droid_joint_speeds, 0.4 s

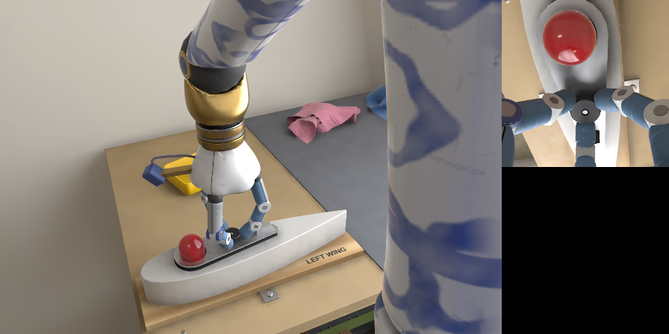R joints -8 3 0 123 0 54 48, 393 42 925, 0 0 -100, 76 -64 0, 20, tips 0 -18 145, 16 8 146, -16 9 146. Torso joints 444. Base. Camera -39 167 1306, 80 -30 -52, -38 -92 -5

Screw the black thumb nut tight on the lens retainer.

[-0.06, 0.01, -0.06, -0.01, 0.01, 0.01, 2.25, 0.96, 0.000, 0.000, 0.000, 0.000, 0.000, 0.000, 0.000, 0.000, 0.000, 0.000, 0.000, 0.000, 0.000]
